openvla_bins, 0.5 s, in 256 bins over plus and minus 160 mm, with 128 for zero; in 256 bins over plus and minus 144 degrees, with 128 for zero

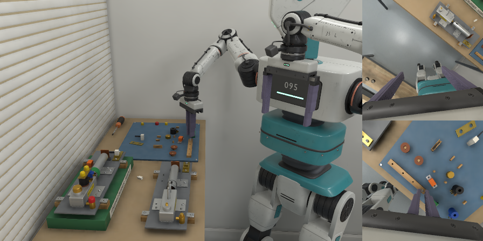R 45 59 1521, 0 93 37, -50 -32 80, 15. L 304 -16 953, 0 93 37, -65 -28 71, 128. Base. Camera 664, 0 -93 -37

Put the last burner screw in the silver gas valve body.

128 139 132 128 128 128 29 128 128 128 128 128 128 255 128 128 128
